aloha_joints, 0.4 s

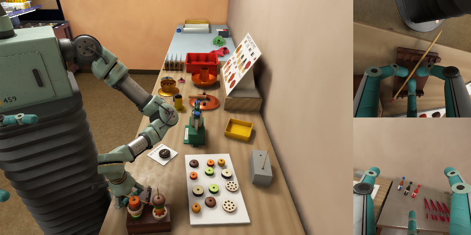R joints 47 20 -23 136 70 -83 140, 500 -6 506, 63 77 -7, 76 -63 -14, 142, tips 0 -82 147, 71 41 147, -71 41 147. L joints 33 39 -66 116 97 -131 126, 317 213 16, -14 15 -98, -97 -20 11, 19, tips 0 18 133, 15 -9 132, -15 -9 132. Torso joints 479. Base. Camera 886 129 764, -73 38 -57, 47 88 -2
[0.576, 0.675, -1.158, 2.018, 1.684, -2.282, 2.194, 0.14, 0.000, 0.018, 0.133, 0.015, -0.009, 0.132, -0.015, -0.009, 0.132, 0.813, 0.345, -0.402, 2.369, 1.224, -1.453, 2.448, 1.00, 0.000, -0.082, 0.147, 0.071, 0.041, 0.147, -0.071, 0.041, 0.147, 0.479, 0.000, 0.000, 0.000]

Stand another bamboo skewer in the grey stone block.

[0.575, 0.675, -1.159, 2.019, 1.683, -2.283, 2.195, 0.04, 0.000, 0.010, 0.133, 0.009, -0.006, 0.132, -0.009, -0.005, 0.132, 0.813, 0.345, -0.402, 2.369, 1.224, -1.453, 2.449, 1.00, 0.000, -0.082, 0.147, 0.071, 0.041, 0.147, -0.071, 0.041, 0.147, 0.479, 0.000, 0.000, 0.000]
